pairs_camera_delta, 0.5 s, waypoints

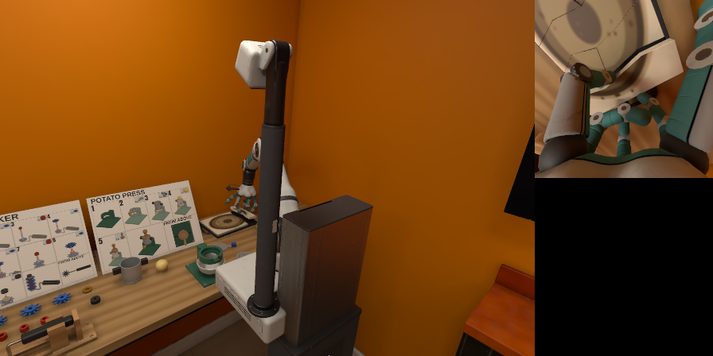R -125 176 1617, -14 96 25, 70 -8 71, 44, tips 0 -32 145, 112 -37 129, 18 24 148, -16 24 148, 20 7 93. Base. Camera 767, 5 -94 -34

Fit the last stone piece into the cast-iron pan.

position x=-1 y=+4 z=+2 rotation rx=+0.4 ry=+0.0 rz=+0.1 grip=-15 thumb thumb_x=+0 thumb_y=+8 thumb_z=-3 index index_x=+0 index_y=+0 index_z=+0 middle middle_x=-4 middle_y=-9 middle_z=-3 ring ring_x=+2 ring_y=-5 ring_z=-2 little little_x=+0 little_y=+0 little_z=+0
